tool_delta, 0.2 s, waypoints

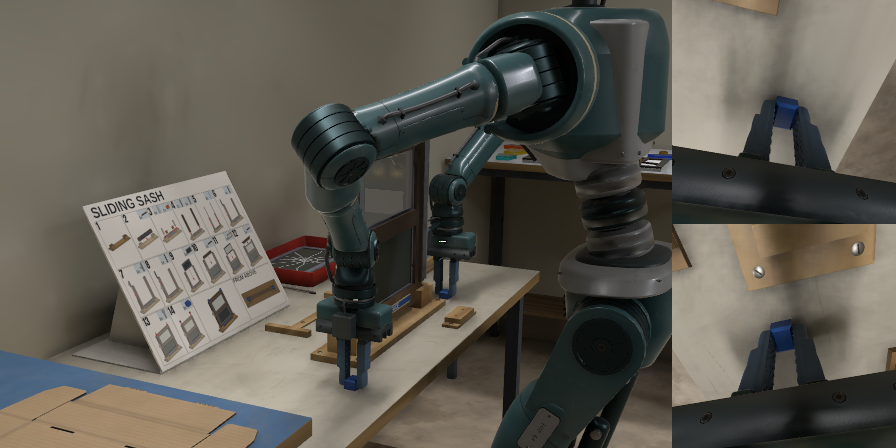R 229 538 1842, 1 100 1, -90 1 44, 19. L 28 541 1356, -1 100 -1, 88 0 -47, 19. Base. Camera 558, 0 21 98, 100 0 0

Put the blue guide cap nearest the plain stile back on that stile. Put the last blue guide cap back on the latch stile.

R500500482500500500481 L500500484500500500481 B500500500
